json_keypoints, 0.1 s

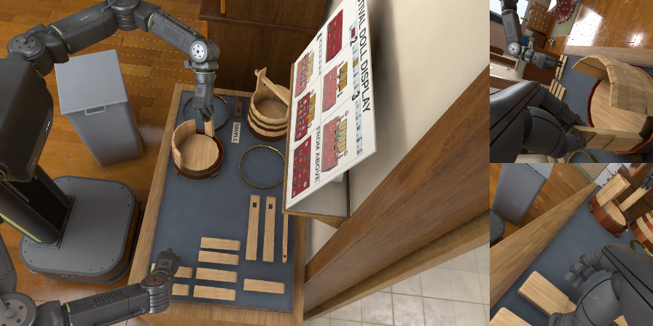R 495 -267 46, 0 0 -100, 0 100 0, 39, tips 13 14 104, 20 65 105, 5 65 105, -8 34 55, -18 33 50. L 559 190 164, 34 -15 -93, 30 95 -4, 2, tips 12 -30 105, 21 -44 106, 5 -46 105, -9 -36 47, -18 -35 43. Base. Camera 669 -495 1183, 2 46 -89, 99 8 6
{"right": {"points": [495.1, -266.5, 165.9, 494.5, -296.2, 45.9, 494.6, -237.2, 45.8], "thumb": [12.9, 13.5, 104.3], "index": [19.6, 65.0, 105.2], "middle": [5.3, 65.4, 105.4], "ring": [-8.2, 34.1, 55.3], "little": [-18.0, 33.0, 49.9]}, "left": {"points": [518.1, 208.3, 275.4, 562.0, 200.9, 163.5, 555.3, 179.9, 164.4], "thumb": [12.4, -30.5, 105.1], "index": [21.1, -44.3, 106.2], "middle": [5.5, -45.9, 104.7], "ring": [-8.7, -35.7, 47.2], "little": [-18.3, -35.0, 43.1]}, "base": [0.0, 0.0, 0.000]}

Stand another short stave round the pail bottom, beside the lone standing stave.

{"right": {"points": [495.2, -266.3, 159.1, 494.6, -296.0, 39.2, 494.7, -237.0, 39.0], "thumb": [13.0, 13.4, 104.3], "index": [19.4, 65.2, 105.2], "middle": [5.8, 65.3, 105.4], "ring": [-8.2, 34.1, 55.6], "little": [-17.9, 33.1, 50.0]}, "left": {"points": [516.8, 209.3, 268.5, 561.0, 200.5, 156.8, 555.0, 181.4, 157.7], "thumb": [15.6, -46.5, 99.3], "index": [18.6, -36.4, 103.9], "middle": [4.8, -39.2, 101.2], "ring": [-9.0, -35.1, 46.8], "little": [-17.8, -34.2, 43.7]}, "base": [-0.1, 0.0, 0.000]}
